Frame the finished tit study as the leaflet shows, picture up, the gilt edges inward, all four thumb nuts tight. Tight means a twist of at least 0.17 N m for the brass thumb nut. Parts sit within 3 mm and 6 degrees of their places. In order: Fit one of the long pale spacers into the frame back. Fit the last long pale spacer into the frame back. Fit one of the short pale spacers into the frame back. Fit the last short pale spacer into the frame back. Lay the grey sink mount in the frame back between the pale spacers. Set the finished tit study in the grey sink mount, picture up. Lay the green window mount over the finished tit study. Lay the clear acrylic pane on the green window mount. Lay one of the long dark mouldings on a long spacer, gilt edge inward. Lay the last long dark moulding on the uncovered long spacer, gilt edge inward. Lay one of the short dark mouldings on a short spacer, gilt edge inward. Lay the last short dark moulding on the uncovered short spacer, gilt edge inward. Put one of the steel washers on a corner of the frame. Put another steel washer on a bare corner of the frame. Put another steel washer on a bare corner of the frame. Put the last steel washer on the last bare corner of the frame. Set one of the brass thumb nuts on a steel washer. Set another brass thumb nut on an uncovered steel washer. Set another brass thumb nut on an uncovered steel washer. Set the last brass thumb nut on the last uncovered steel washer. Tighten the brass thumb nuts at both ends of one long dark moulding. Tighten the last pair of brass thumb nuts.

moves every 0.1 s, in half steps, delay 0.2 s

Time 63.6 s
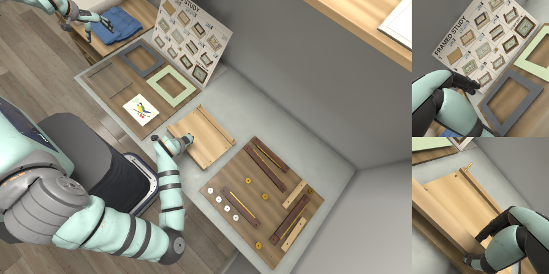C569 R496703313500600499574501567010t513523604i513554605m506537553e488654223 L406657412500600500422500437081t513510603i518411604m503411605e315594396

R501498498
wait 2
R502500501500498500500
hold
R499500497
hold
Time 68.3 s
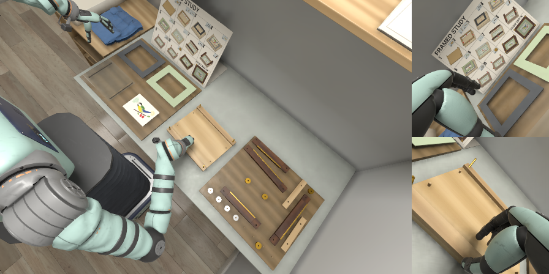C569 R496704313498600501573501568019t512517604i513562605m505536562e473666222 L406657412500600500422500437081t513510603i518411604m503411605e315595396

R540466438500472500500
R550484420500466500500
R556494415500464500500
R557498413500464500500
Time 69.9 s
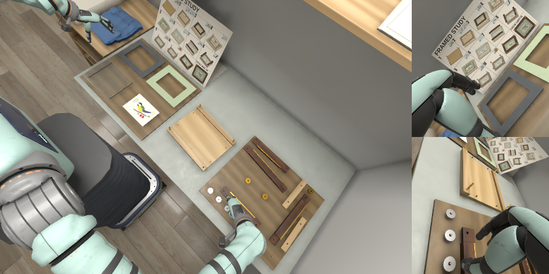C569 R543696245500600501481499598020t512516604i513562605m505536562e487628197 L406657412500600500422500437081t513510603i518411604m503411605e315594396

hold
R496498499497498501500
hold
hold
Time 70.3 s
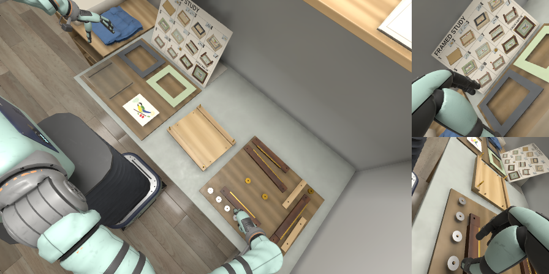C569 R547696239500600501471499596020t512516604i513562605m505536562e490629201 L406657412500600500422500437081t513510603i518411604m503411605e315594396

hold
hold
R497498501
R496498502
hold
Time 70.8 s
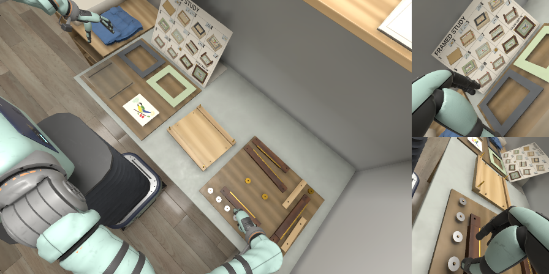C569 R547696239500600500471500596020t512516604i513562605m505536562e490629201 L406657412500600500422500437081t513510603i518411604m503411605e315594396

hold
hold
B500498502
B498491507
B496480515
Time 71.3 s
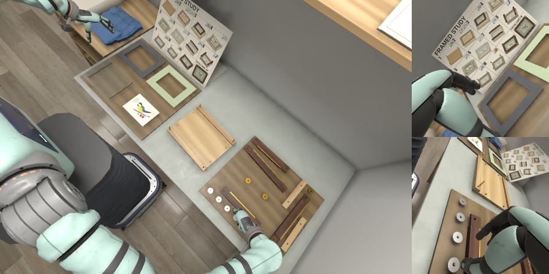C569 R547696240500600500470500596020t512516604i513562605m505536562e490629201 L406657412501600500423500437081t513510603i518411604m503411605e315594396

B495470523
B494461529
B492452535
B491445541
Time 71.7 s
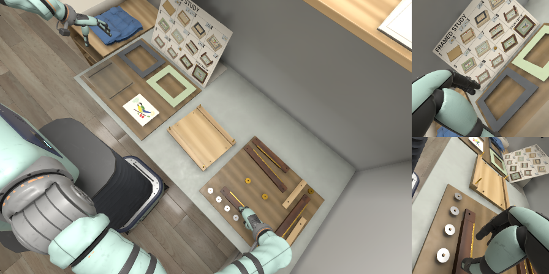C569 R559695241500600500463500593020t512516604i513562605m505536562e503630198 L405657402501600500427500431081t513510603i518411604m503411605e316594382

B491440545
B491437548
B491435550
B491434550
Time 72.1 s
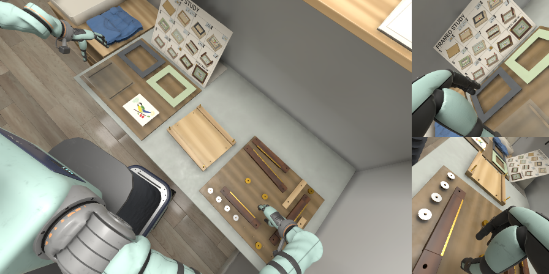C569 R578696244500600500452500588020t512516604i513562605m505536562e531629195 L406657386501600500436500423081t513510603i518411604m503411605e321594352

B491435549
B491439546
B491444542
B492450537
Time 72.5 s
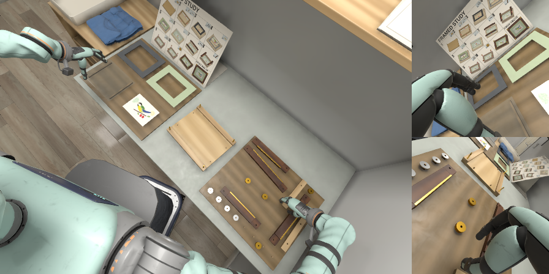C569 R601696252500600500440500580020t512516604i513562605m505536562e561629197 L410657366500600500449500414081t513510603i518411604m503411605e330594320

B494458532
B495467526
B496477518
B498487510
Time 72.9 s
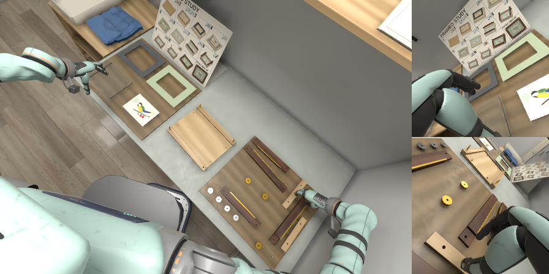C569 R616696259500600500432499573020t512516604i513562605m505536562e581629200 L414657354500600500457500410081t513510603i518411604m503411605e339594300

hold
hold
hold
hold
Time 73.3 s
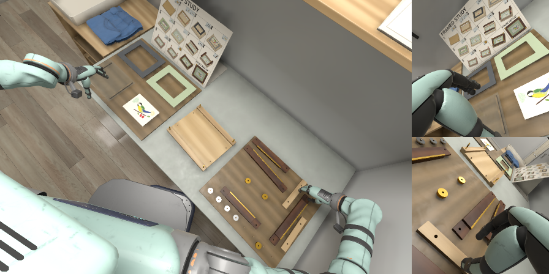C569 R618696261500600500431500572020t512516604i513562605m505536562e585629201 L414657352500600500459500409081t513510603i518411604m503411605e340594296

hold
R503524501 L503496496
R501548506500498500500
R499556510
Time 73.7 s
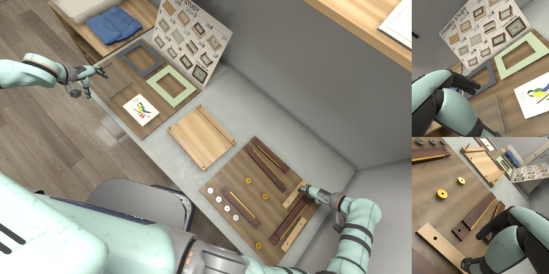C569 R618700261500600500431500572020t512516604i513562605m505536562e584631202 L414657352500600500459500409081t513510603i518411604m503411605e340594297

R499552510
R498538505
R498524501
R499516498
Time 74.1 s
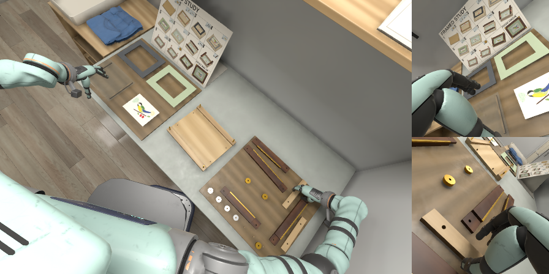C569 R618710264499600500430499572020t512516604i513562605m505536562e582639210 L414657352500600500459500409081t513510603i518411604m503411605e340594297

R499514498t501503500i500498500
R499508498500498500500t501505500i500496500
R500502500t500505500i500496500
Rt500504500i500496500
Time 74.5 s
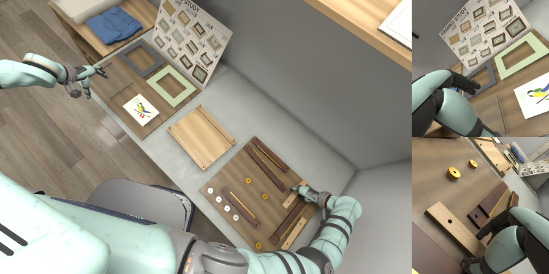C569 R618713263499600500430499571018t513518604i513560605m505536562e581641213 L414657352500600500459500409081t513510603i518411604m503411605e340594297

Rt500504500i500496500
Rt500505500i500496500
R499500498t500505500i500495500
R499498498t500505500i500495500
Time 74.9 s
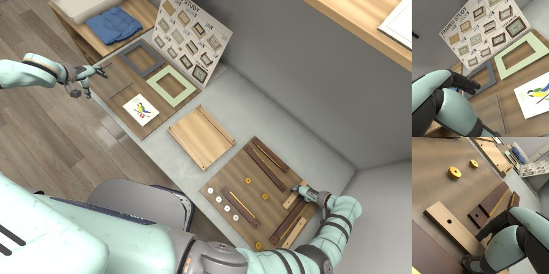C569 R618713264500600500429500571013t513521605i513557605m505536562e581641214 L414657352500600500459500409081t513510603i518411604m503411605e340594297

R499490498t500503499i500498499
R499478498t500507498i501494498m500500499
R499460498t501511497i502489497m500500497
R497446499t501512497i502488497
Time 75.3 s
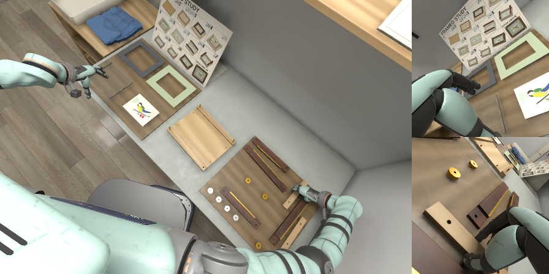C569 R618710264500600500430500571011t513523605i513555605m505536561e582640212 L414657352500600500459500409081t513510603i518411604m503411605e340594297

R496438497t501512497m500500497
R496440497i501488496m500500497
R499460498
Rm500500497
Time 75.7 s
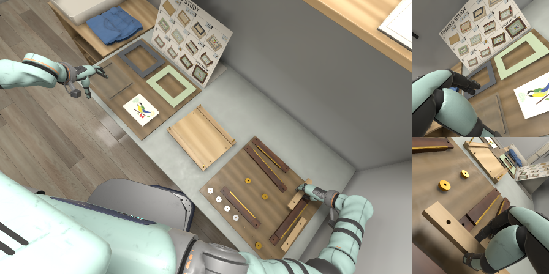C569 R618700263500600500430500571010t513523605i513554605m505537558e584633205 L414657352500600500459500409081t513510603i518411604m503411605e340594297

hold
hold
Rt501513497i502489497m500500498
R496496497
